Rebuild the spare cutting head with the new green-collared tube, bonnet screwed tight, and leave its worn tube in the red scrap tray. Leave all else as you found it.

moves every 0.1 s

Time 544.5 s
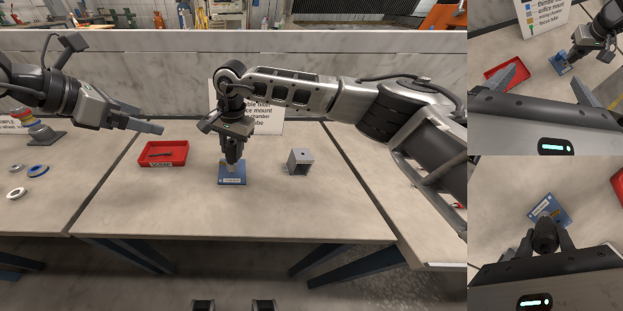C545 R495584335500600500419500559042e561531305 L447550330551567554572500431110e373546255 E500545

R501500500500562500500
R501500500500562500500
R501500500500562500500
R501500500500562500500
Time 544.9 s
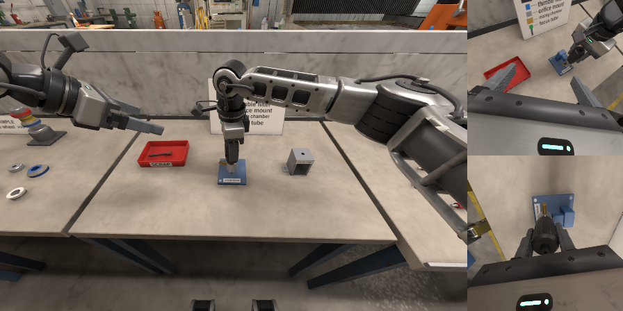C545 R495584335500600500496500600042e561532305 L447550330551567554572500431110e373546255 E500545

R501500500500562500500
R501500499500562500500
R501500499500562500500
R501500499500561500500
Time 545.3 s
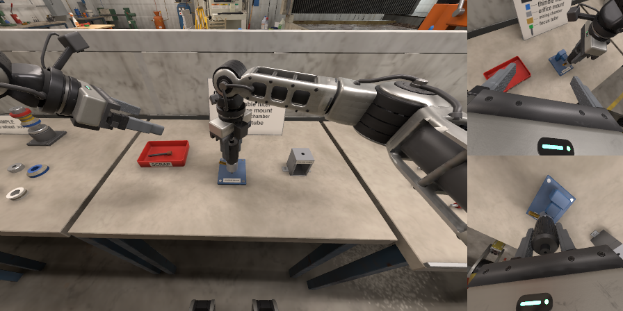C545 R495584335500600500576500565042e561532305 L447550330551567553572500431110e373546255 E500545

R501500499500561500500
R501500499500562500500
R501500499500562500500
R500500499500562500500
